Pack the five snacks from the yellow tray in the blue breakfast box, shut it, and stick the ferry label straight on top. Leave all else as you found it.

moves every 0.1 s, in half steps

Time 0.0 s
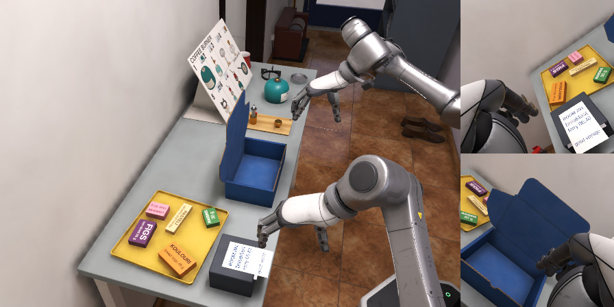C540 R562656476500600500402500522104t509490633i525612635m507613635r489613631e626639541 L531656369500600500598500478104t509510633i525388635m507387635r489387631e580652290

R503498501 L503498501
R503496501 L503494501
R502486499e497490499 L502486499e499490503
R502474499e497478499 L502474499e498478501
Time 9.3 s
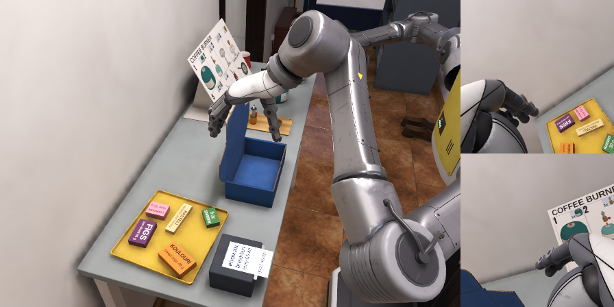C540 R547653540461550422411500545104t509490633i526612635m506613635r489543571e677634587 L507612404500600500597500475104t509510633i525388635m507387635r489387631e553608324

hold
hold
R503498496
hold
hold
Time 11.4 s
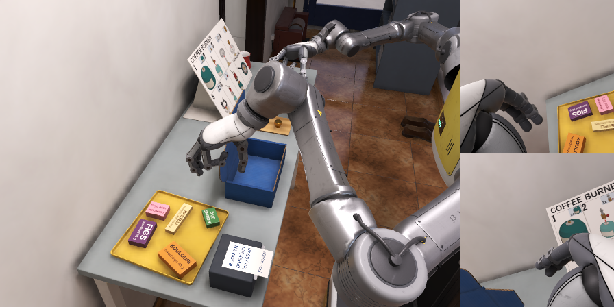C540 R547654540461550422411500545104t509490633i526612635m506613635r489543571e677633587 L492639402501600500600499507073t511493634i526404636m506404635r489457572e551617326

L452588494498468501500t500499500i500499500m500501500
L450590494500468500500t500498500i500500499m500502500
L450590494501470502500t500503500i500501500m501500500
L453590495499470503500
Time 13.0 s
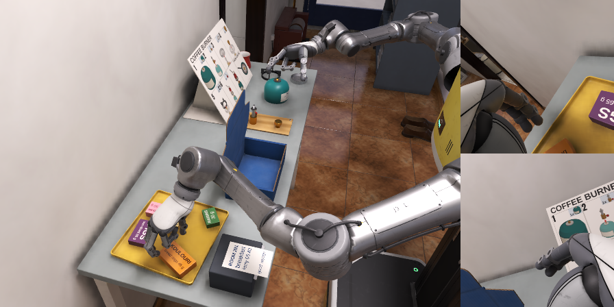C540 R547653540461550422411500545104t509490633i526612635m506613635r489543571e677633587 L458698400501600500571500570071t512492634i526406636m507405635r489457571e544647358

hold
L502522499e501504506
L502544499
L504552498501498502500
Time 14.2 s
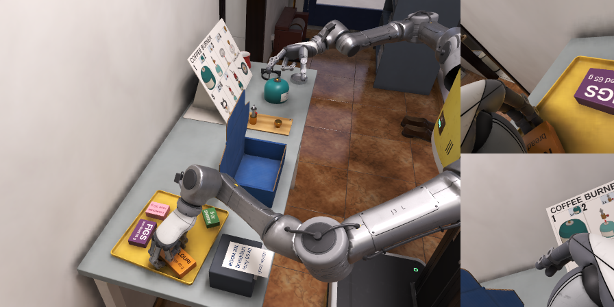C540 R547654540461550422411500545104t509490633i526612635m506613635r489543571e677633587 L458713400500600500571500571059t513486634i526410636m507412635r489457571e546654360

Lt501496500i500504500m500505500
Li500504500m500505500
Lt500501500i500504500m501500500
Li500505500
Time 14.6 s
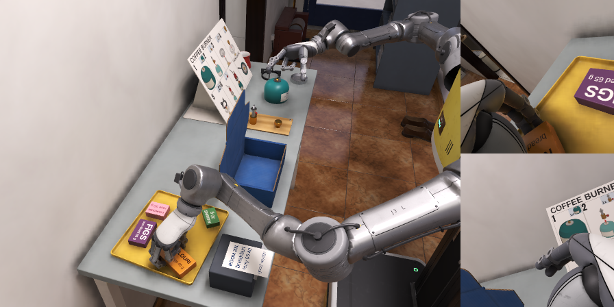C540 R547654540461550422411500545104t509490633i526612635m506613635r489543571e677633587 L458713400500600500571500571055t513485634i526414636m507414636r489457572e546654360

Li500506500
Lt500499500i500501500m499501500
Lt501492499i500502499m499504499r500500499
Lt501486499i499504499m499506499r500500497
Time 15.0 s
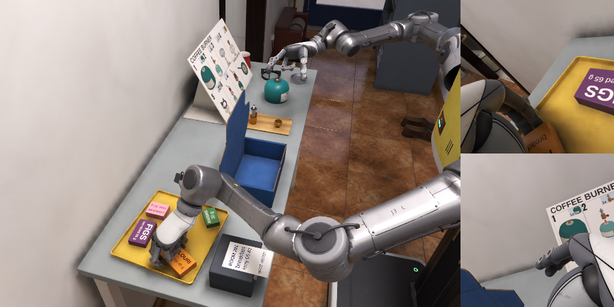C540 R547654540461550422411500545104t509490633i526612635m506613635r489543571e677633587 L458713400500600500571500571053t513485634i526416636m507416635r489457571e546654360

Lt501484498i499507499m500507498
Lt501486498r500500497
Lt501485498i499509499m500508498r500500497
Lt501485498r500500497
Lt501485498r500499497
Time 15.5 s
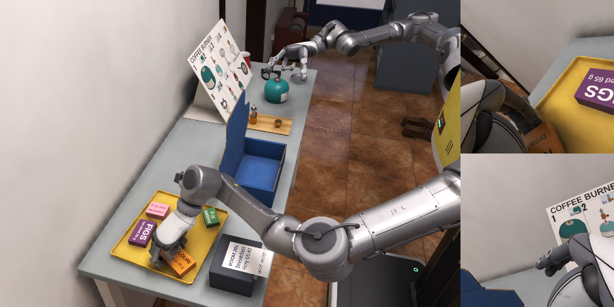C540 R547654540461550422411500545104t509490633i526612635m506613635r489543571e677633587 L458713400500600500571500571051t513483634i525417635m507416635r489457566e546654360

Lt501485498r500499497
Lt501485498r500499497
L503498496t500485498r500499497
L503496496t500485498
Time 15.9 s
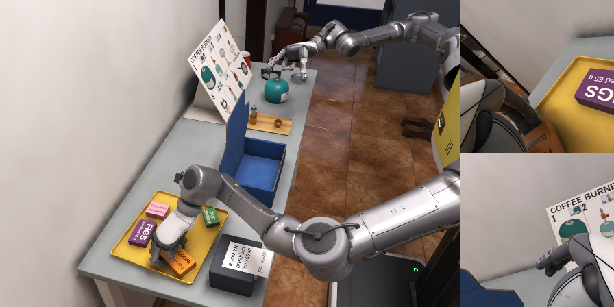C540 R547654540461550422411500545104t509490633i526612635m506613635r489543571e677633587 L458713400500600500571500571051t513483634i525417635m507416635r489455563e546654360

L503496496t500485498r500499498
Lt500485498r500499498
Lt500485498r500498499
Lt500485498
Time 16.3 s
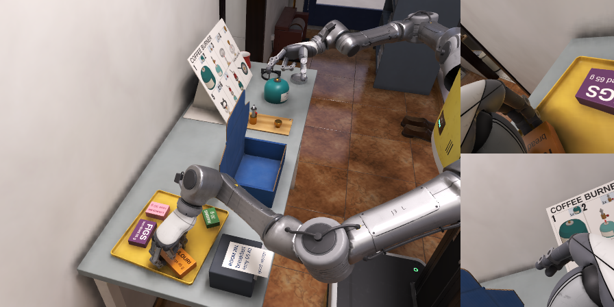C540 R547654540461550422411500545104t509490633i526612635m506613635r489543571e677633587 L459713400500600500571500571051t513484634i525417635m507416635r489453560e546653360

L502484499t500485498m500507499
L502458499t500485498
L504430498t500485498e489466488
L504414498t500485498
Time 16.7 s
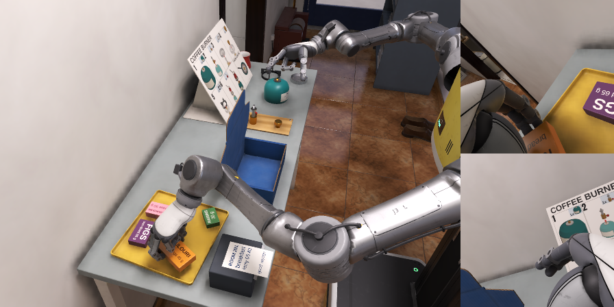C540 R547654540461550422411500545104t509490633i526612635m506613635r489543571e677633587 L459702400499600500571500571051t513484634i525417635m507416635r489453560e545650358

L518418504499508498500t500485498i500508499
L544436520499520498500t500485498
L566462531499530498500t500485498
L577482536500536500500t500485498
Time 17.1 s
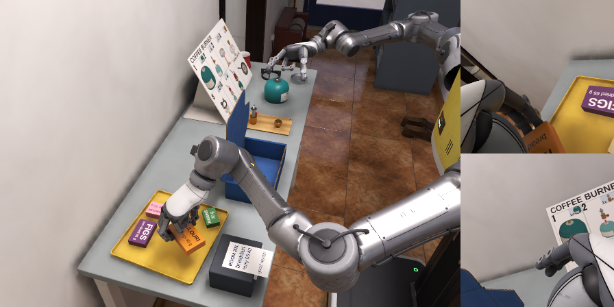C540 R547654540461550422411500545104t509490633i526612635m506613635r489543571e677633587 L469691405499600500581501558051t513484634i526417635m507416635r489453560e545646351

L584492540502540499500t500485498e516504458
L585496542501540497500t500485498e515502463
L584498540501540497500t500485498e514502470
L584498540501540497500t500485498
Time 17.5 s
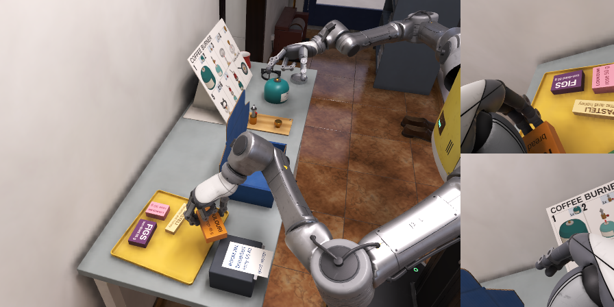C540 R547653540461550422411500545104t509490633i526612635m506613635r489543571e677633587 L486690414499600500595501532051t513484634i526417635m507416635r489453560e549647342

L586498543501540497500t500485498
L585498546499540498500t500485498
L582496554499538498500t500485498
L579498570501538497500t500485498e494506519
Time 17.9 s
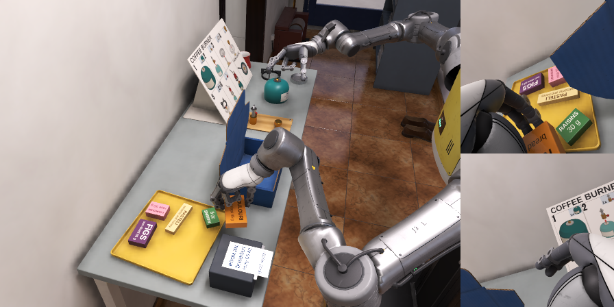C540 R547653540461550422411500545104t509490633i526612635m506613635r489543571e677633587 L504689425499600500600501504051t513484634i526417635m507416635r489453560e551648339

L570500583501534497500t500485498e484508540
L556500595501528497500t500485498e479512563
L544500603501522497500t500485498e476514580
L536500605502518499500t500485498e478512588
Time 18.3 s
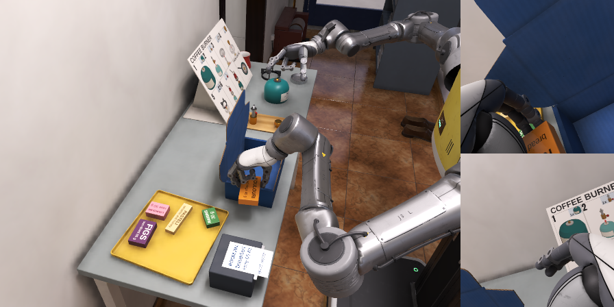C540 R547654540461550422411500545104t509490633i526612635m506613635r489543571e677633587 L514690446500600500599500485051t513484634i526417635m507416635r489453560e547651351

L533500602500516500500t500485498e481510589
L533498598500516500500t500485498e486508586
L529498586503514501500t500485498e491506579
L525500570503512501500t500485498e496504561
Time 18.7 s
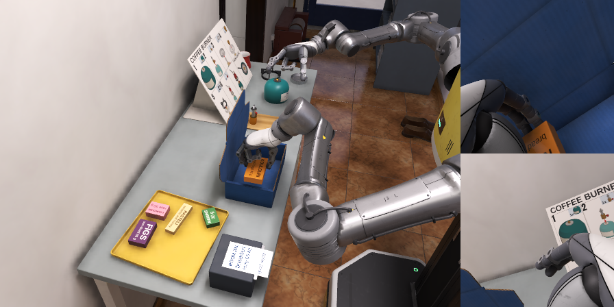C540 R547654540461550422411500545104t509490633i526612635m506613635r489543571e677633587 L521690467500600499597500474051t513483634i526417635m507416635r489453560e544652370

L517498545502508499500t500485498e496500540
Lt500485498
L503498501t500485498
Lt500485498
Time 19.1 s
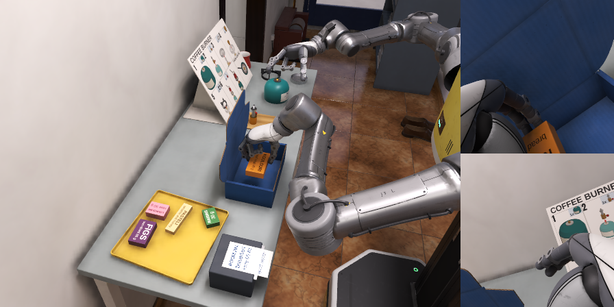C540 R547653540461550422411500545104t509490633i526612635m506613635r489543571e677633587 L522690471501600500596499472051t513484634i526417635m507416635r489453560e543652375

L501498497t500485498
L501512497t500485498
L501536497t500485498
L501558497t500485498
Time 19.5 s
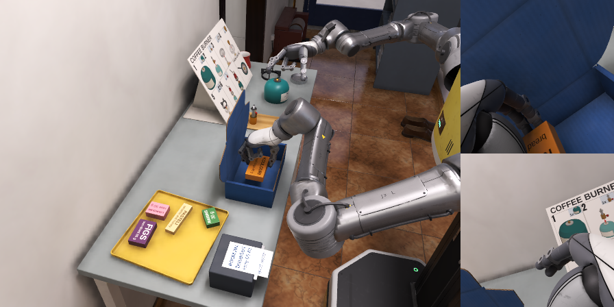C540 R547654540461550422411500545104t509490633i526612635m506613635r489543571e677633587 L522695471501600500596499472051t513483634i526417635m507416635r489453560e544654375

L501568497t500485498
L503564496t500485498e516528496
L503556496t500485498m500508498e512520496
L501544497501500502500t500485498e511520499
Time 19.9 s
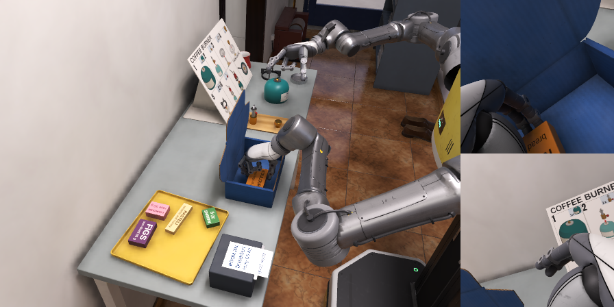C540 R547654540461550422411500545104t509490633i526612635m506613635r489543571e677633587 L522709471501600500596499472051t513484634i526417635m507416635r489453560e547660374

L501532497t500485498
L501518497t500492499i499504499m500504499
L501508497t500499500i499500500m499500500
Lt500501500i500499500m500499500
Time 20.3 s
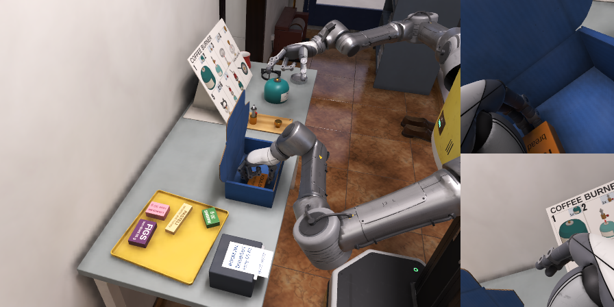C540 R547654540461550422411500545104t509490633i526612635m506613635r489543571e677633587 L522713471500600500596500472053t513485634i526416635m507415635r489453560e549663374

Lm500499500
Lt500501500i500499500m500499500
Li500499500m500499500
Lt499504500i500495500m500495500
Lt499506500i500492500m500493500r500502505
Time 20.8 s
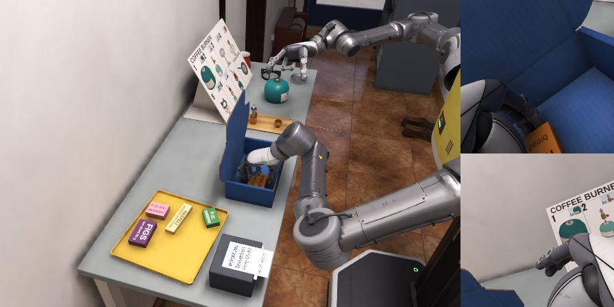C540 R547654540461550422411500545104t509490633i526612635m506613635r489543571e677633587 L522713471500600500596500472058t512487634i526413635m507413635r489453560e549663374

Lt499504500i500494500r500501505
Lr500501506
Lr500501505
Lr500502505
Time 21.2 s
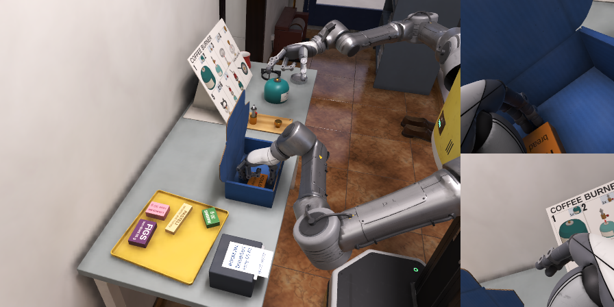C540 R547654540461550422411500545104t509490633i526612635m506613635r489543571e677633587 L522713471500600500596500472068t512491634i526408635m507407635r489455568e549663374

hold
Lr500501502
hold
hold
L501472497
